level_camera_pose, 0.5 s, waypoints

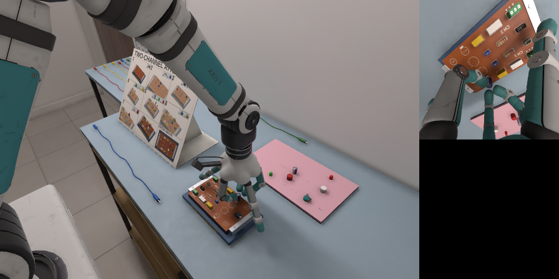R 37 551 468, -1 100 0, 78 1 62, 14, tips 0 -15 133, 109 -36 133, 9 12 133, -9 12 133, -109 -36 132. Base. Camera 1403, -4 61 79, 100 7 0
R509638367499600500578501562014t500500500i500500500m500500500r500500500l500500500 B500500500

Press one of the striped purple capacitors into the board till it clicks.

R509636367500600500579500561015t500499500i504499497m500501500r500501500l496498496 B499501500
